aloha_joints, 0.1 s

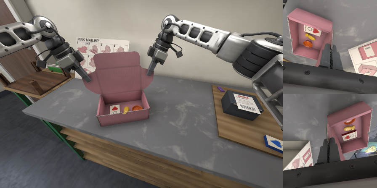R joints 98 31 -87 62 -70 86 -48, 572 -147 977, 3 37 -93, -99 15 3, 2. L joints 98 29 -89 61 -68 86 -50, 573 139 976, 2 -37 -93, 99 13 -3, 2. Torso joints 333. Base. Head -11 39. Camera 124 -17 1217, 76 -15 -63, -20 -98 0
[1.718, 0.508, -1.548, 1.059, -1.195, 1.493, -0.867, 0.02, 1.702, 0.535, -1.513, 1.081, -1.222, 1.503, -0.845, 0.02, 0.333, 0.000, 0.000, 0.000, -0.200, 0.680]

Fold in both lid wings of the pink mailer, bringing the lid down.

[1.754, 0.598, -1.592, 1.288, -1.267, 1.364, -0.443, 0.03, 1.758, 0.624, -1.592, 1.306, -1.268, 1.366, -0.427, 0.03, 0.332, 0.000, 0.000, 0.000, -0.198, 0.680]
